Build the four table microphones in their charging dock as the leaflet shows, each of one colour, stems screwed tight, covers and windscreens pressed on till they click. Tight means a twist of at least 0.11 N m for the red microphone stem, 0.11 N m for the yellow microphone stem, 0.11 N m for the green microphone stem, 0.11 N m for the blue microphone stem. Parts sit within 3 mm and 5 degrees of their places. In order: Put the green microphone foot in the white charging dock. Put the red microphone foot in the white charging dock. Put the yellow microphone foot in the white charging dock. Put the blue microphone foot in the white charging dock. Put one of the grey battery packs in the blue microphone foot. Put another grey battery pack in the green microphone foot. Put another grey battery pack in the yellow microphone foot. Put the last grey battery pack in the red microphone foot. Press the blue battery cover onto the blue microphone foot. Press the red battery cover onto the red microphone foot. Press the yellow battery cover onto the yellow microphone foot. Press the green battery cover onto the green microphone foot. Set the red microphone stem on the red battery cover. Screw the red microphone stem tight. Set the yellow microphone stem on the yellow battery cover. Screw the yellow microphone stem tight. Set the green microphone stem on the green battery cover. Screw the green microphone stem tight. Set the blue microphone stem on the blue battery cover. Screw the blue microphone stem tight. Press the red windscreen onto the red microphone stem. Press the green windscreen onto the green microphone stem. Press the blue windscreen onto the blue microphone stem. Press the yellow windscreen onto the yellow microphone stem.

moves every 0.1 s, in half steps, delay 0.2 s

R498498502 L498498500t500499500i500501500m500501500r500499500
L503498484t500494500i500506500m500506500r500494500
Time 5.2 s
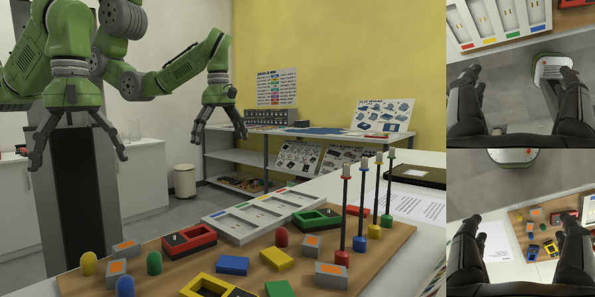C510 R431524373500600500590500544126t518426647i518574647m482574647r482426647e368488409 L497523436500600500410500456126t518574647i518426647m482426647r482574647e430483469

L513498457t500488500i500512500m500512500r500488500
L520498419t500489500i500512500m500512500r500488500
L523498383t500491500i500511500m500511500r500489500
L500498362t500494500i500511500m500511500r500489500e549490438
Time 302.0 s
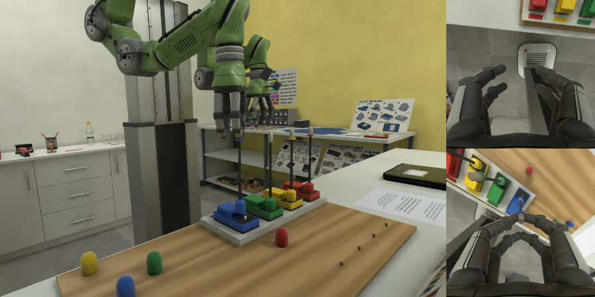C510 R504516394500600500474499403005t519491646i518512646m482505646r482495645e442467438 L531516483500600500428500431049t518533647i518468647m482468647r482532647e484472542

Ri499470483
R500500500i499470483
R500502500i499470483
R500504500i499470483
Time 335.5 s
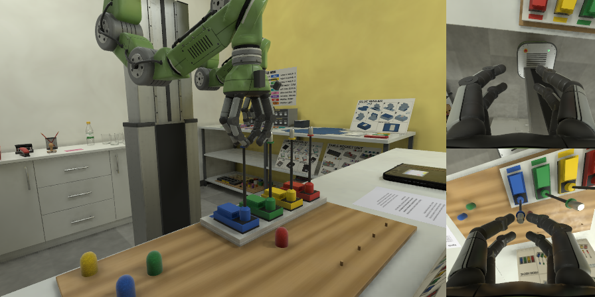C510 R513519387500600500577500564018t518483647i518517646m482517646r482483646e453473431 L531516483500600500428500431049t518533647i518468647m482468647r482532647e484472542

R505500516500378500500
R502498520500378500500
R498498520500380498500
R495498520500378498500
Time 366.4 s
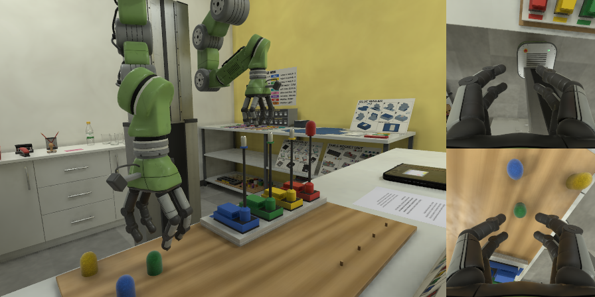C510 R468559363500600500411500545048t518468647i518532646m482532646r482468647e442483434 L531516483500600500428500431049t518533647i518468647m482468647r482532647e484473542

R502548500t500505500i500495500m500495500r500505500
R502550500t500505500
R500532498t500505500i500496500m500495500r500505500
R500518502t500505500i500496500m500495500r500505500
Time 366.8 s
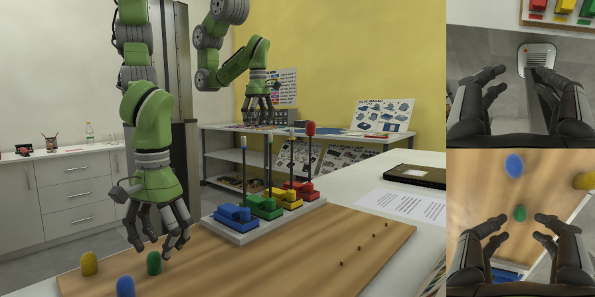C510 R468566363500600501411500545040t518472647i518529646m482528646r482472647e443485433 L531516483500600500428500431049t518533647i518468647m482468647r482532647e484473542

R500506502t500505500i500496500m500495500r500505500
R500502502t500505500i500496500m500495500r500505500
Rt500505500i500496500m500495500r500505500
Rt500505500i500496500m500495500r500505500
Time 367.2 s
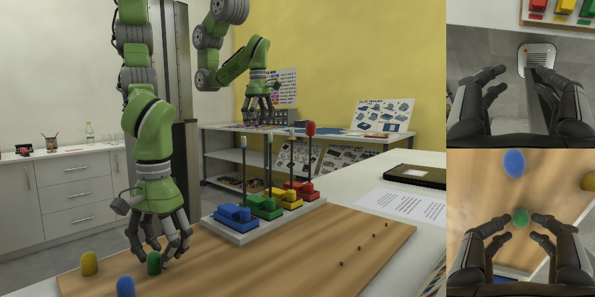C510 R468568363500600500411500545030t518478647i518525646m482523646r482477647e443485432 L531516483500600500428500431049t518533647i518468647m482468647r482532647e484473542

Rt500505500i500496500m500495500r500505500
Rt501500500i500499500m500495500r500505500
Rt500499500i500501500m500495500r500505500
R498500502m500495500r500505500
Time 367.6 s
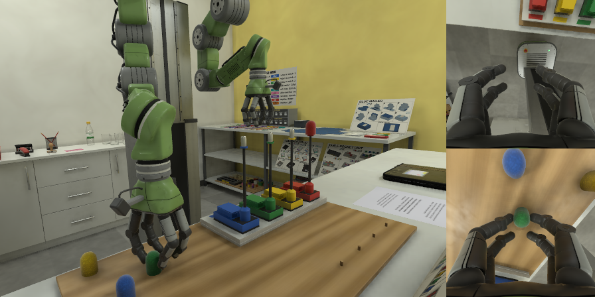C510 R468568363500600500411500545025t519482647i518523647m482516646r482484647e443485432 L531516483500600500428500431049t518533647i518468647m482468647r482532647e484473542

Rm500495500r500505500
Rm500495500r500505500
Rm500495500r500505500
Rm500495500r500505500
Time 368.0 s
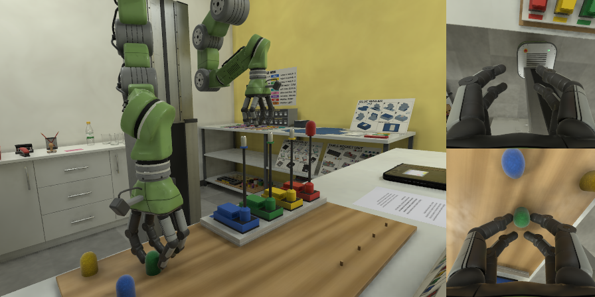C510 R468568363500600500411500545026t518481647i518523647m482511647r482489647e443485433 L531516483500600500428500431049t518533647i518468647m482468647r482532647e484473542

Rm500495500r500505500
Rt500501500i500499500m500499500r500501500
Rt500509497i500488497m500490495r500510495
R500496500t500503500i500498500m500497500r500503500
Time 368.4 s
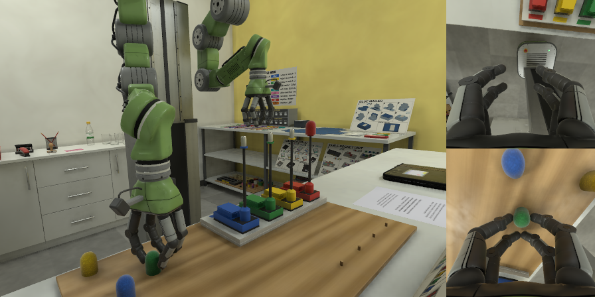C510 R468568363500600500411500545026t518481647i518523647m482507647r482493647e443485433 L531516483500600500428500431049t518533647i518468647m482468647r482532647e484473542

R500482500t500502499i500498499m500497499r500503499
R500464500t500508497i500488496m500488494r500512494
R500442502t500515493i500477491m500478487r500522487
R504424502t500518492i500474489m500475485r500526485
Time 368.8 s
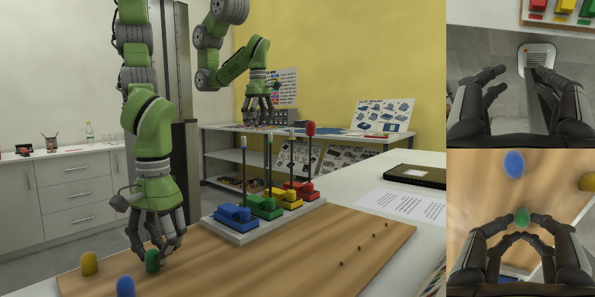C510 R468564363500600500411500545022t518483646i518521646m482506646r482494646e443485433 L531516483500600500428500431049t518533647i518468647m482468647r482532647e484473542

R519410507r500525486
R541400513
R566396523
R586396533
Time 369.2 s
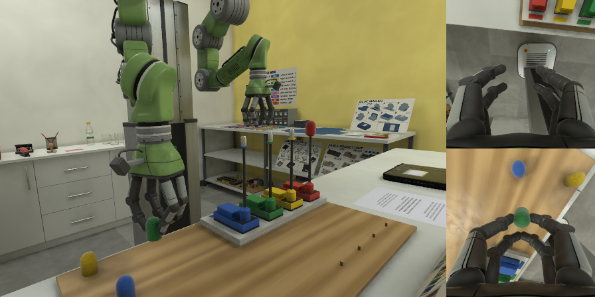C510 R473545364500600499411501545020t518484646i518521646m482505646r482495646e442481435 L531516483500600500428500431049t518533647i518468647m482468647r482532647e485473542

R599396544
R606396552
R606396560
R603396568
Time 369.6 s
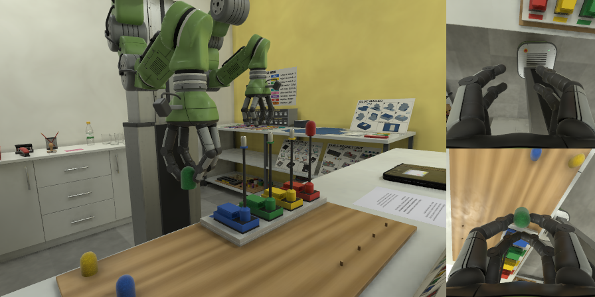C510 R491526372500600499411500545020t518484646i518520646m482505646r482495646e445475433 L531516483500600500428500431049t518533647i518468647m482468647r482532647e485473542

R597406573
R594418579
R590440587
R583462591
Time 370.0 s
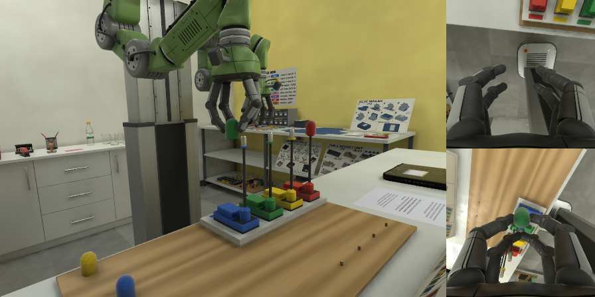C510 R513505388500600499411500545020t518484646i518520646m482505646r482495646e452467431 L531516483500600500428500431049t518533647i518468647m482468647r482532647e485473542

R570496585e527492508
R556522576e521506512
R540536559e513516511
R525532542
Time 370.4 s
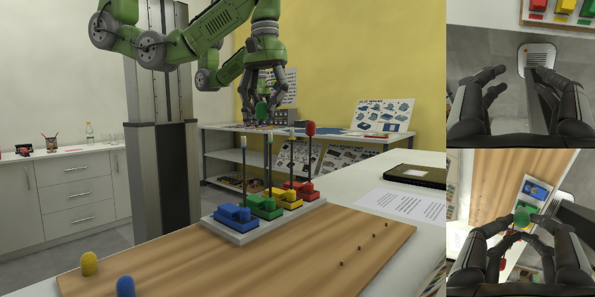C510 R527506404499600499411500545020t518484646i518520646m482505646r482495646e459465432 L531516484500600500428500431049t518533647i518468647m482468647r482532647e485473542

R512520523
hold
hold
hold
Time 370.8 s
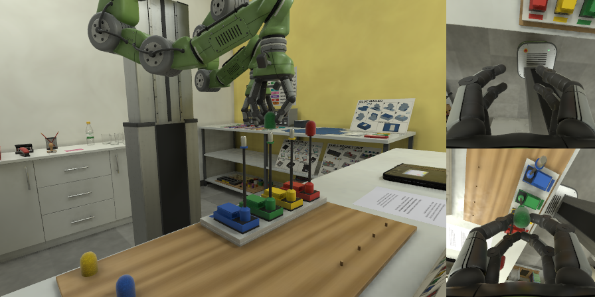C510 R530509408500600500411500545020t518484646i518520646m482505646r482495646e460467433 L531516484500600500428500431049t518533647i518468647m482468647r482532647e485474542

R498502500
R498506500
R500508500
R500508500
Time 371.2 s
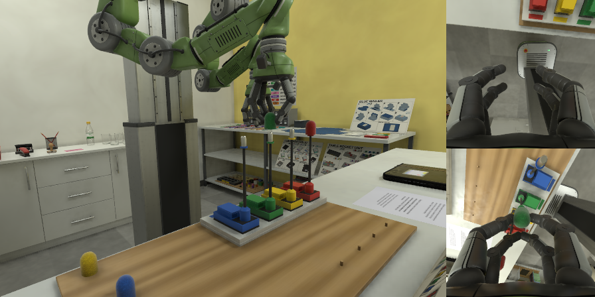C510 R530510408500600500411500545020t518484646i518520646m482505646r482495646e460468433 L531516484500600500428500431049t518533647i518468647m482468647r482532647e485474542

R498506500
R498508500
R498514500
R498520500
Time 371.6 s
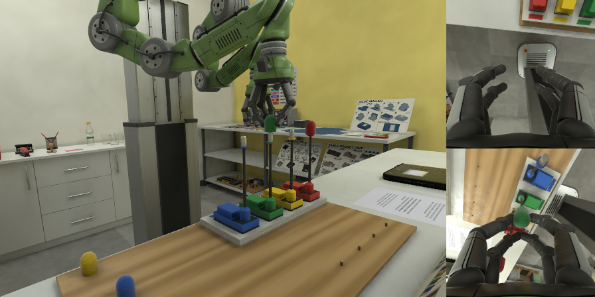C510 R530511408500600500411500545020t518484646i518520646m482505646r482495646e460469433 L531516484500600500428500431049t518533647i518468647m482468647r482532647e485474542

R498522500
R500522500
R500518500
R498514502
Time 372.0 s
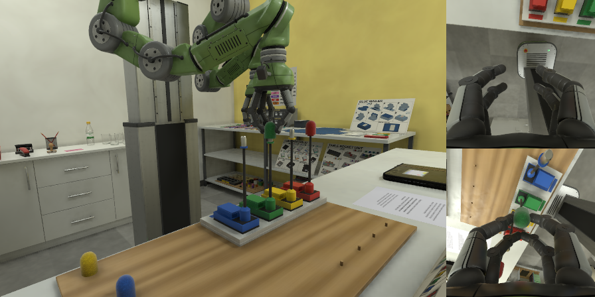C510 R530516408500600500411500545020t518484646i518520646m482505646r482495646e459471433 L531516484500600500428500431049t518533647i518468647m482468647r482532647e485474542

R498508502
hold
hold
R498506500
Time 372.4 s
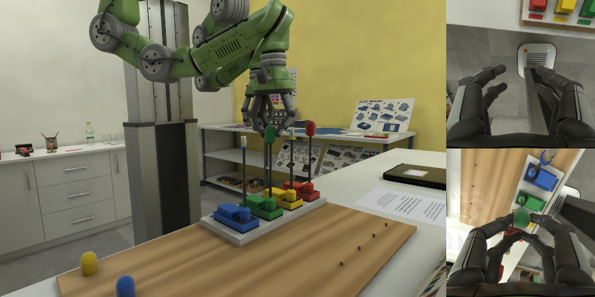C510 R530517408500600500411500545020t518485646i518520645m482505646r482495646e459472433 L531516484500600500428500431049t518533647i518468647m482468647r482532647e485474542

Rt500512495i500481493m500481490r500519490
Rt500504498i500493498m500493497r500507497
R498504500t500499500i500501500m500501500r500499500
R498502500t500499500m500501500r500499500
Rt500498500i500501500m500502499r500498499
R498498500t500498500i500502500m500502499r500498499
R498494500t500494500i500505500m500507500r500493500
R498478502t500488501i500513501m500518501r500482501
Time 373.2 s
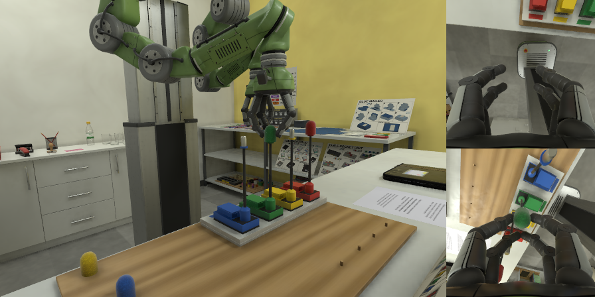C510 R530517408500600500411500545025t518482646i518523646m482508646r482493646e459472433 L531516484500600500428500431049t518533647i518468647m482468647r482532647e485474542

R498464502t500485501i500515501m500522501r500477501
R498460500t500490501i500510501m500518501
R496466498t500497500i500503500
R489480481i500498500
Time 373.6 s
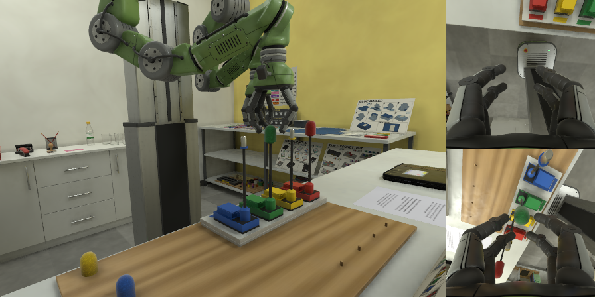C510 R530512408500600500411500545050t518469647i518535647m482525647r482475647e460469433 L531516484500600500428500431049t518533647i518468647m482468647r482532647e485474542

R477492462i500496500
R460500439i500496500
R448498422
R435500409i500498500
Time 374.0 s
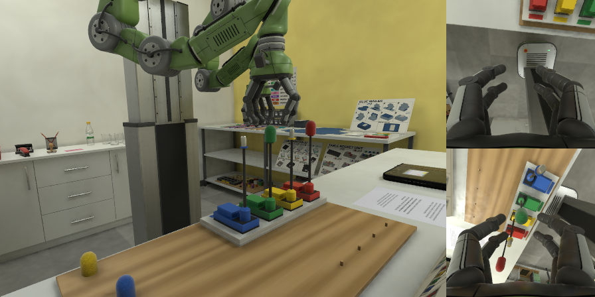C510 R525509401500600500411500545050t518468647i518534647m482531647r482468647e458467432 L531516484500600500428500431049t518533647i518468647m482468647r482532647e485474542

R427502404
R419518404
R415538405
R412564411
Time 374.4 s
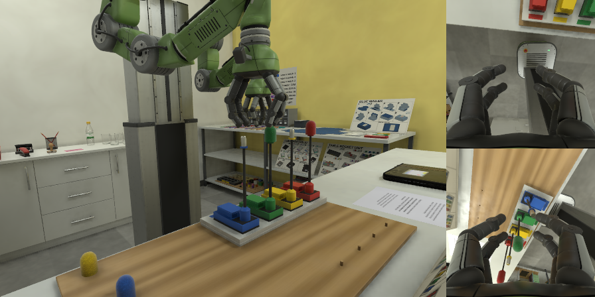C510 R513509384501600501411500545048t518468647i518532647m482531647r482468647e453467429 L531516483500600500428500431049t518533647i518468647m482468647r482532647e484474542

R408582415
R404598419
R401608424
R397614428
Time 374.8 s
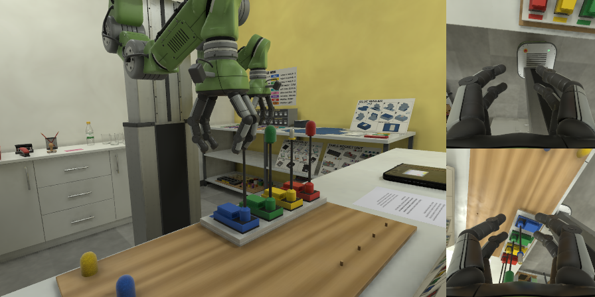C510 R495523366501600501411500545048t518468647i518532647m482531647r482468647e449473427 L531516483500600500428500431049t518533647i518468647m482468647r482532647e484474542

R395614432
R402602442
R413586453
R436562467
